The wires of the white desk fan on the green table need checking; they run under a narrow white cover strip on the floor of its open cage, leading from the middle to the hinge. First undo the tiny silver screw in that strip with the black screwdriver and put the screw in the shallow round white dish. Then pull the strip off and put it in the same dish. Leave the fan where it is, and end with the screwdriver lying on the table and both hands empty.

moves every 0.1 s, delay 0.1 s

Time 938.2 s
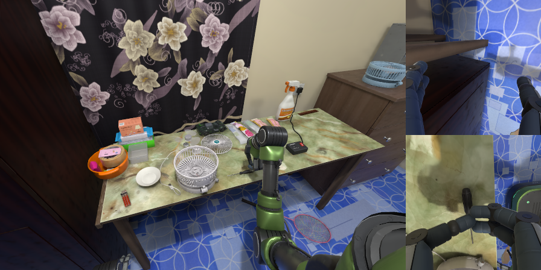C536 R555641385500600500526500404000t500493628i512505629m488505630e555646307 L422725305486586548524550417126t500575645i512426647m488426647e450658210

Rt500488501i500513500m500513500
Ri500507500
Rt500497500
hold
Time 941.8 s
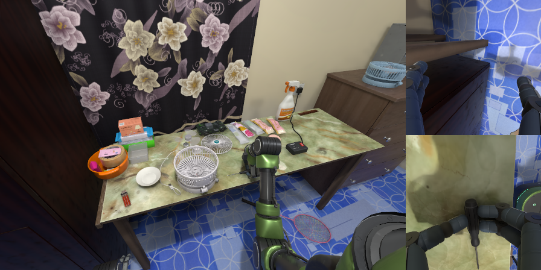C536 R555655388500600500526500403010t500485627i512513629m488513630e554649301 L422725305486586548524550417126t500575645i512426647m488426647e450658211

R500493499
R500491499
R500489499
R500485499
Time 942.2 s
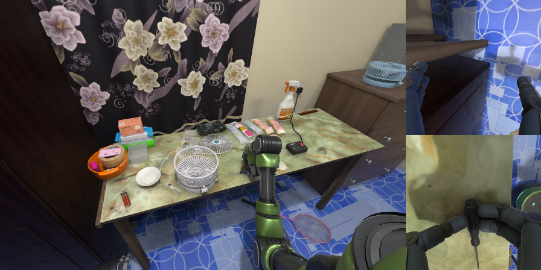C536 R555653388500600500526500403010t500485627i512513630m488513630e554649302 L422725305486586548524550417126t500575645i512426647m488426647e450658210

R500480499
R500475500
R500473499
R500477499
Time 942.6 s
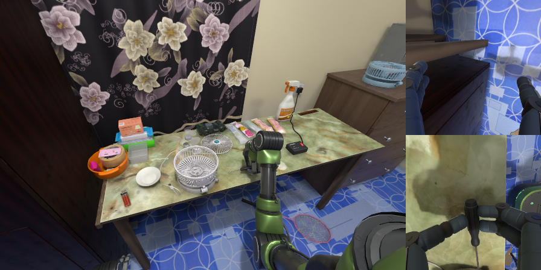C536 R555647388500600500526500403010t500485627i512513630m488513630e554647305 L422725305486586548524550417126t500575645i512426647m488426647e450658210

R500483499
hold
hold
hold
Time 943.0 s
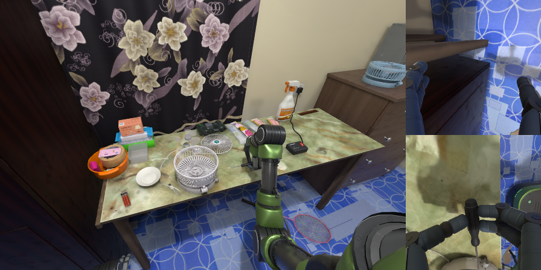C536 R555642388500600500526500403010t500485627i512513630m488513630e555645308 L422725305486586548524550417126t500575645i512426647m488426647e450658210

hold
R501489499t500512494i500490495m500490495
R503479500500500499500t500513493i500489494m500489494
R506462501497502493500t500514492m500488494
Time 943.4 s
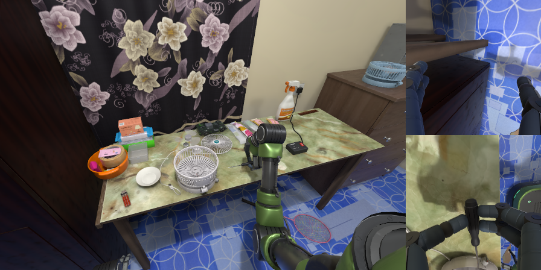C536 R555640388500600500526500403010t500486628i512513630m488513630e555644309 L422725305486586548524550417126t500575645i512426647m488426647e450658210

R507450501494505486500i500488494
R505440500500507478500
R501435497507508473500
R491435493512507470500
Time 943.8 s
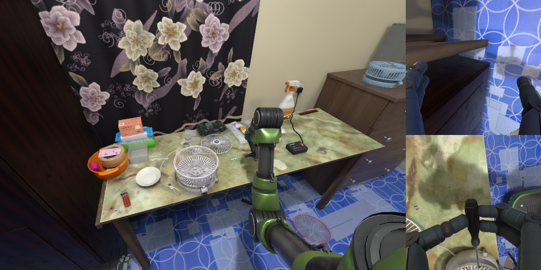C536 R557624389516599497520494402010t500486628i512513630m488513630e552637319 L422725305486587548524550417126t500575645i512426647m488426647e450658210

R481438489511507468500
R468444486506507467500
R458451483501507467500
R450458481495508467500
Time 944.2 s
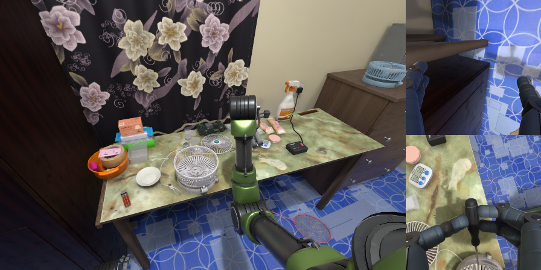C536 R552605386549587505512499401010t500486628i512513630m488513630e538632324 L422725305486586548524550417126t500575645i512426647m488426647e450658210

R446465479491509467500
R443470478489511466500
R442474478489512466500
R440479478490513466500
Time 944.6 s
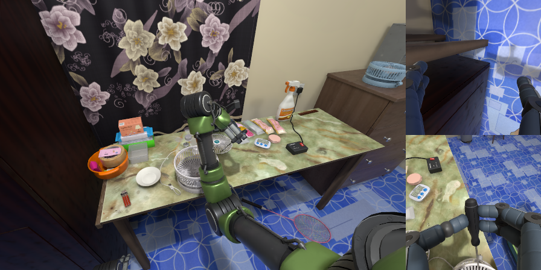C537 R535598377577563491498488401010t500486628i512513630m488513630e518631320 L421729304486587548523550417126t500575645i512426647m488426647e448662209

R440484478492513467500
R439493478495513467500
R440501478499511468500
R444514479504508468500
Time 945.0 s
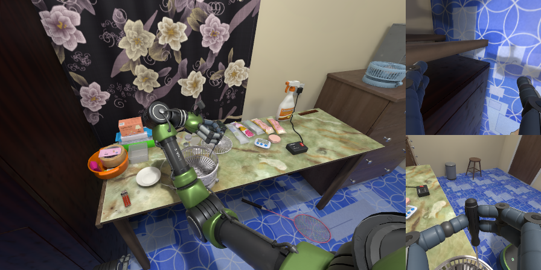C537 R516592370592530474478484404010t500486628i512513630m488513630e504627315 L421729304486586548523550417126t500575645i512426647m488426647e448662209

R451525481508504470500
R466539485507502477500
R481549489
R493550493
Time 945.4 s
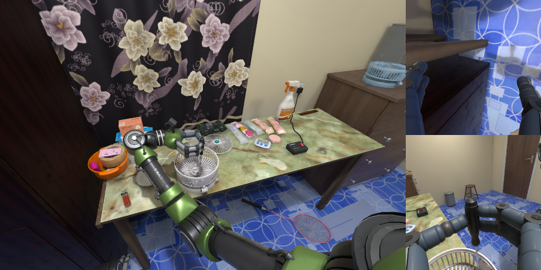C537 R501600364595502470470498405010t500486628i512513630m488513630e499630308 L421729304487586548523550417126t500575645i512426647m488426647e448662209

R499544495
R501532496
R502522497
R501512498
